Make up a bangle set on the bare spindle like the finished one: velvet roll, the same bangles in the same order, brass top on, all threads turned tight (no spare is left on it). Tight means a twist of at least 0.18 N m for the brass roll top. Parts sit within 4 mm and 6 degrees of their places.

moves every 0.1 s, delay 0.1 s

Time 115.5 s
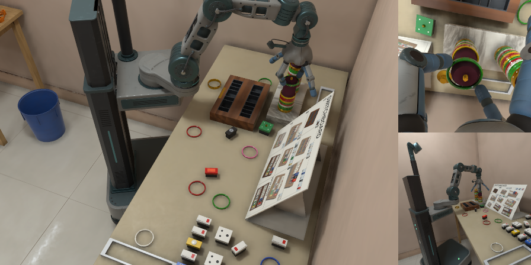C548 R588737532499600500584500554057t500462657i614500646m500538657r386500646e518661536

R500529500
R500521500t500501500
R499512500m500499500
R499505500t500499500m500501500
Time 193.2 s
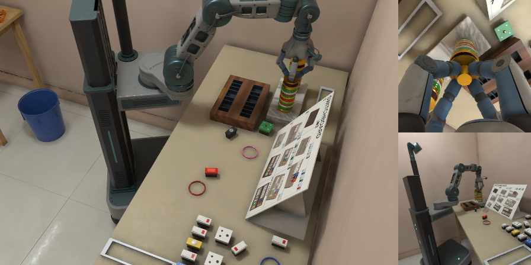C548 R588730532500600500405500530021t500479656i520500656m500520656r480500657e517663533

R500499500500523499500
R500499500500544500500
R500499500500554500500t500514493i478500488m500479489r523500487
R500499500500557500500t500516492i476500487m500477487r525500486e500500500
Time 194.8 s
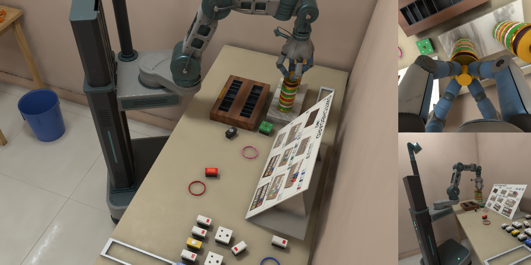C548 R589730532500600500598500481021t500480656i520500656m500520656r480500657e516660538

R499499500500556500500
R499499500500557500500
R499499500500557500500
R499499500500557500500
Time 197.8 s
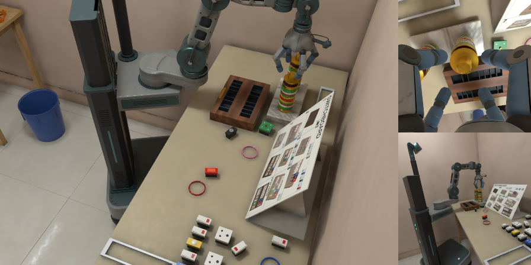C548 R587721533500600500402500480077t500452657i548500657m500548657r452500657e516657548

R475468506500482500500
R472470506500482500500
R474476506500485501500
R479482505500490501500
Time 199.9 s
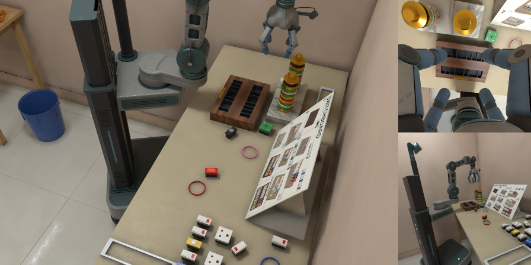C548 R571703537500600500414500448079t500451657i549500657m500549657r451500657e502655550

done
